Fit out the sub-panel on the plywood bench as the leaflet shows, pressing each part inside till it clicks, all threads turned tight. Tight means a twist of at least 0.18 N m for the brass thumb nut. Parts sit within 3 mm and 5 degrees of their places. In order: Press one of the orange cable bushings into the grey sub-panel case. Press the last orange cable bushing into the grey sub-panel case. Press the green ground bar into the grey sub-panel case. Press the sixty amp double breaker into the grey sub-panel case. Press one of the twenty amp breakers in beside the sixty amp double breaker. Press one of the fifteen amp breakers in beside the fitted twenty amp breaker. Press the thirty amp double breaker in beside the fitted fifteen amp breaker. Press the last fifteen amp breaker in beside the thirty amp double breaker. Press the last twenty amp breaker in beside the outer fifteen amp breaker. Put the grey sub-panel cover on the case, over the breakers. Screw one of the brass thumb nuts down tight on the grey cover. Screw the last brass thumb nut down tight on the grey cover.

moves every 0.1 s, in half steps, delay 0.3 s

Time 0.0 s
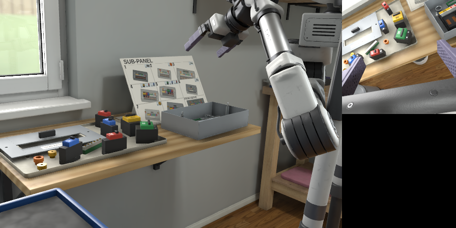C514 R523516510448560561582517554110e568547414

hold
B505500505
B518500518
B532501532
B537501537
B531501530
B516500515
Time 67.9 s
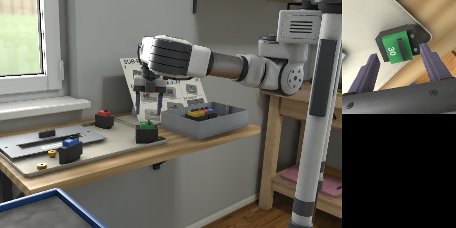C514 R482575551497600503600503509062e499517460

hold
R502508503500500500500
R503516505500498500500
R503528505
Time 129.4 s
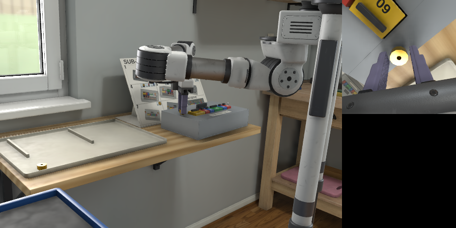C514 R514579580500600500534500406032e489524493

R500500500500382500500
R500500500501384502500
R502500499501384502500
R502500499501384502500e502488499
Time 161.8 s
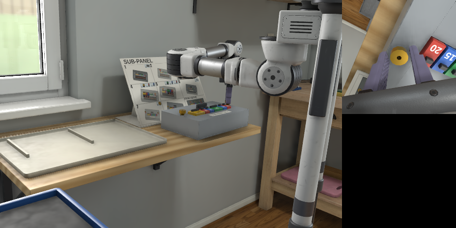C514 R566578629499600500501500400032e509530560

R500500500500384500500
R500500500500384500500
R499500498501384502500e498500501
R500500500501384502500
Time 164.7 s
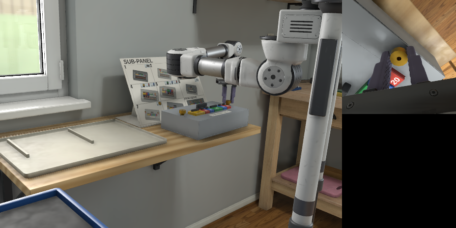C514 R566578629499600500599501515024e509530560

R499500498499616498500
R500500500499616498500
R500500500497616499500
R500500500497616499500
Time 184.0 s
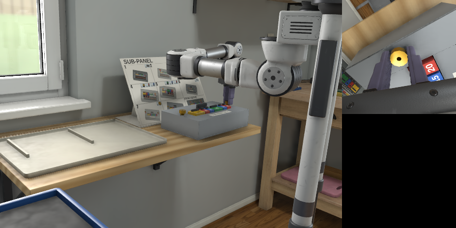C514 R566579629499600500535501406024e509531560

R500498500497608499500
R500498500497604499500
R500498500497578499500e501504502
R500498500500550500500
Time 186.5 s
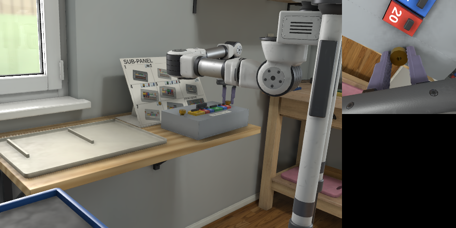C514 R566579629500600500400500508024e509531560

R500500500498504501509
R500500500500502500500
hold
hold
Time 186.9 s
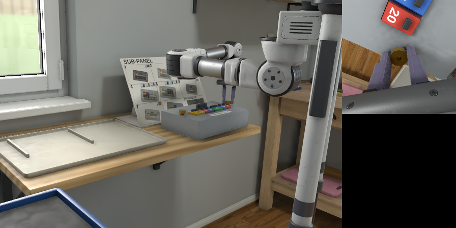C514 R566579629499600499401500511024e509531560

hold
R500498500
R500486500
R500472500
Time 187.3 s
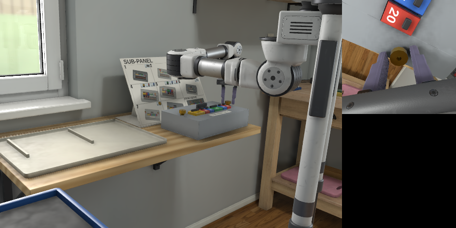C514 R566579629499600499401500512033e509531560

R501450497503496501500
R500432496506488501536
R500424488512470500500
R503426482518452498500
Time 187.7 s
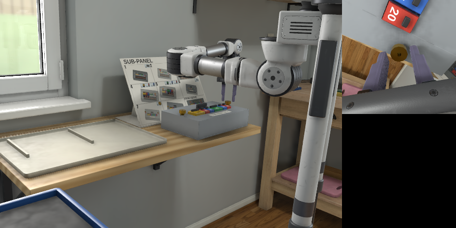C514 R566575629499600500401500511033e509529560

R504434476521438496500e480470468
R502440473525432494500e476478463
R502444473527430490500
R502446473527432487500
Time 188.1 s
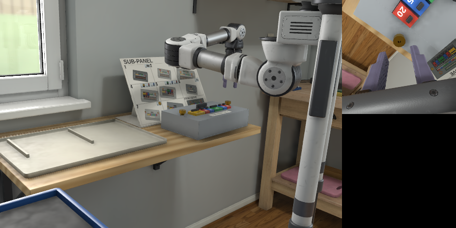C514 R567559626499599510401500484042e507521557

R503452475526440486500
R503460479522450486500
R501472487514464489500
R500484493509478492500
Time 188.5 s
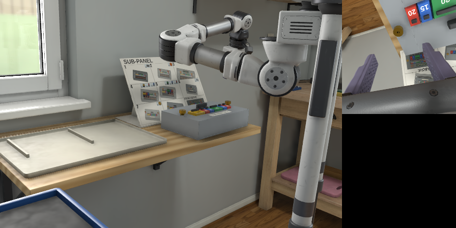C514 R567548621497596527418513444069e502515548

R501494497
hold
R500500500
hold
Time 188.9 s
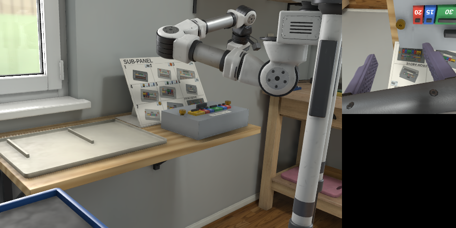C514 R567541617496592538439528425069e500512543

hold
hold
hold
hold
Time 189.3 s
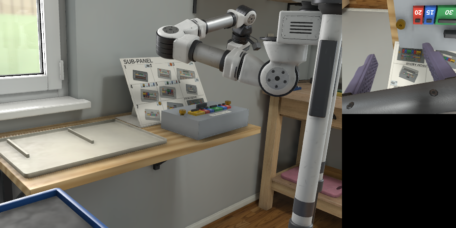C514 R567541617496592538439528426069e500512543

hold
hold
hold
hold
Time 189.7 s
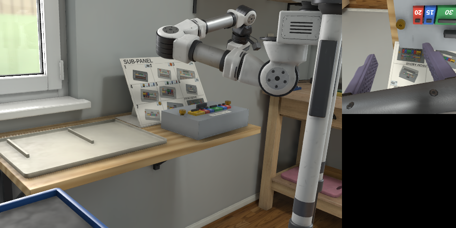C514 R567541617496592538439528426069e500512543

done
